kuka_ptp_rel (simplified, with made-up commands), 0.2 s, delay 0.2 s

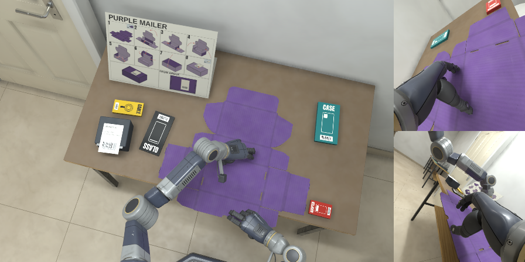R joints 78 -15 -60 111 57 -92 -76, 382 -39 834, 23 51 -83, 34 76 56, 47, tips 15 16 125, 24 78 125, 6 78 126, -10 40 66, -22 39 60. L joints 13 56 -55 54 65 -60 -36, 614 10 794, 2 -3 -100, -50 87 -4, 96, tips 15 14 123, 24 -106 124, 6 -107 125, -10 -40 66, -21 -39 60. Torso joints 520. Base. Camera 212 51 2279, 30 9 -95, 26 -97 -1

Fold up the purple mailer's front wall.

R: PTP_REL {A1 0.38, A2 2.13, A3 -1.38, A4 -5.44, A5 1.46, A6 3.45, A7 -2.82}
L: PTP_REL {A1 -0.07, A2 0.03, A3 -0.01, A4 -0.07, A5 -0.01, A6 0.03, A7 0.02}
L: GRIP(89.6)
L: SET_middle({middle_x 0.9, middle_y -0.2, middle_z 0.0})
